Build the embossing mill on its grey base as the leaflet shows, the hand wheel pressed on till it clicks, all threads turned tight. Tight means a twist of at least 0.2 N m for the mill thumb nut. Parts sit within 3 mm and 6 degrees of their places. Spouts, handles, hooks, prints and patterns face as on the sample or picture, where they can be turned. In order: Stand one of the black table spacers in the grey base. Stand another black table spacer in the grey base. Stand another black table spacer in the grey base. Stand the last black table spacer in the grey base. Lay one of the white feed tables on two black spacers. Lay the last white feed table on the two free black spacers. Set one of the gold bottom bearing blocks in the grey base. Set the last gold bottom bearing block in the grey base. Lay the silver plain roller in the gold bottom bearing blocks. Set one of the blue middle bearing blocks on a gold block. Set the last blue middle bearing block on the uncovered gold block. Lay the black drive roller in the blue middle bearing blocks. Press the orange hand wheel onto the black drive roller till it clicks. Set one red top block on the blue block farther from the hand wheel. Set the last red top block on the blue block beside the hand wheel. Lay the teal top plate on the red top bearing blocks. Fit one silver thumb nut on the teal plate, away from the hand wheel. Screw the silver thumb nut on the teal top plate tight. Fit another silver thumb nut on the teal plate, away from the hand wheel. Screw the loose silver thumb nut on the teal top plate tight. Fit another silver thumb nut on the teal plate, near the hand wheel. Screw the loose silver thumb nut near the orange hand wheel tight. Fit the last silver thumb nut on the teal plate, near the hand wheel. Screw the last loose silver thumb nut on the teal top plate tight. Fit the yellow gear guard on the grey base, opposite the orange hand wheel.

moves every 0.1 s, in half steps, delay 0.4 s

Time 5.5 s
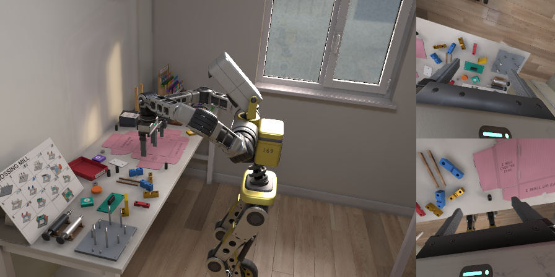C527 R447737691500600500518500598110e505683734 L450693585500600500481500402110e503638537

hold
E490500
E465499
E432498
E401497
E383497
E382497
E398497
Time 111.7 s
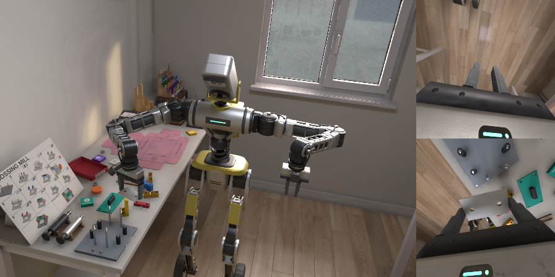C527 R432739563500600500416500554095e404696629 L597725555500600500597500475028e648679605

B556500500
B550500500
B540500500
B528500500
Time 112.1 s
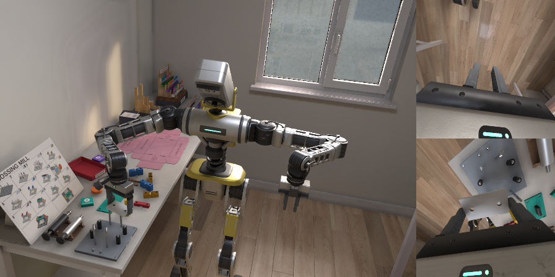C527 R425740538500600500416500554095e398696604 L591725529500600500597500475028e642679580

B516500500
B505500498
B499500490
B498500479
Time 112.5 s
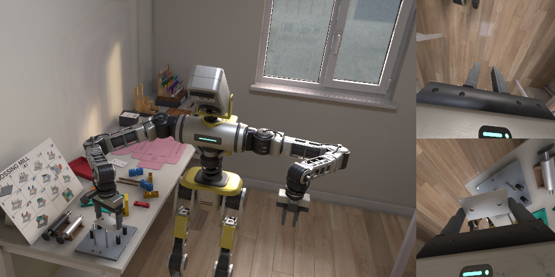C527 R421740521500600500416500554095e394696588 L586725512500600501597500475028e638679564

R498500501 L498500499500502500500 B500500468
B501500458
R498500501 B501500448
R499500503 B500500440
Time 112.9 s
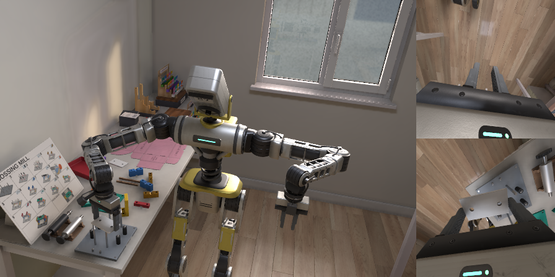C527 R418739522500600500417500556095e392696589 L583725509500600500596500472028e635679557

R499500503 B500500433
L498500501 B500500428
R500500500500502500500 B500500425
B500500424
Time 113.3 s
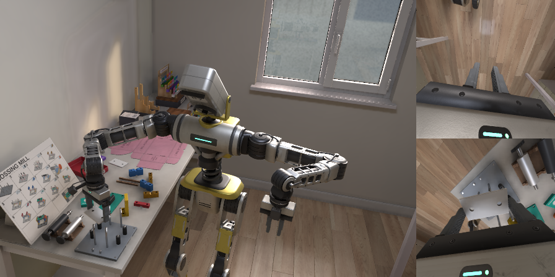C527 R404739538500600500427500568095e390696608 L565725499500600500590500457028e625679539

B500500424
B500500426
B500500430
B500500435
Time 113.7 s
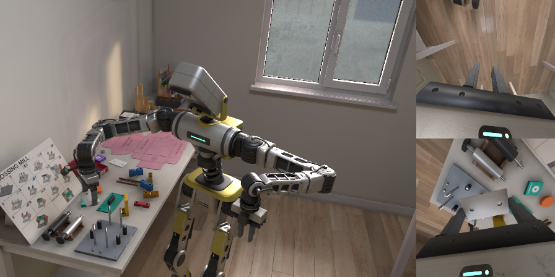C527 R390739566500600500445500584095e392696637 L538725491500600501578500437028e605679516

B500500442
B500500451
L501500498 B500500460
B500500470
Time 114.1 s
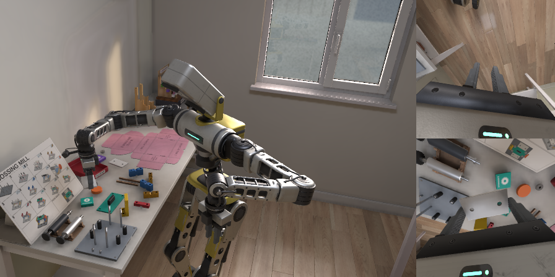C527 R383740595500600500465500594095e400696664 L511725489500600500563500422028e582680499

R501500498 B500500482
L503500499 B500500493
R500498496500498500500
R499498497
